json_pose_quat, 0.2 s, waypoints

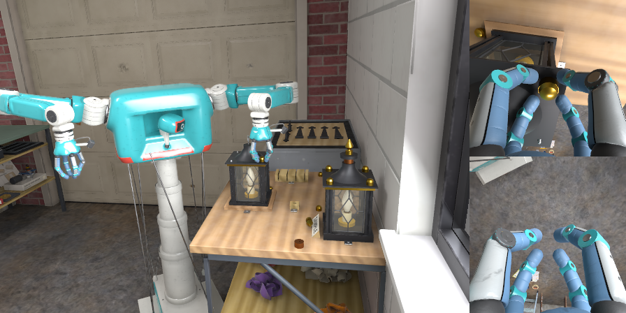R 317 -377 226, 0 0 -100, 40 -92 0, 22, tips 0 -18 123, 18 0 124, 0 18 124, -17 0 123. L 439 301 208, -1 0 -100, 94 34 0, 33, tips 0 23 123, 23 0 123, 0 -23 123, -23 0 123. Base. Camera 1685 -244 645, -90 32 -30, 35 94 -6
{"right": {"position": [0.317, -0.377, 0.226], "rotation": [0.001, -0.979, -0.202, -0.001], "gripper": 0.022, "thumb": [0.000, -0.018, 0.123], "index": [0.018, 0.000, 0.124], "middle": [0.000, 0.018, 0.124], "ring": [-0.017, 0.000, 0.123]}, "left": {"position": [0.439, 0.301, 0.208], "rotation": [0.004, -0.574, -0.819, 0.000], "gripper": 0.033, "thumb": [0.000, 0.023, 0.123], "index": [0.023, 0.000, 0.123], "middle": [0.000, -0.023, 0.123], "ring": [-0.023, 0.000, 0.123]}, "base": [0.000, 0.000, 0.000]}

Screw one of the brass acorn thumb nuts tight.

{"right": {"ring": [-0.018, 0.000, 0.123]}, "left": {"rotation": [0.003, -0.355, -0.935, -0.003], "middle": [0.000, -0.023, 0.122], "ring": [-0.022, 0.000, 0.122]}}
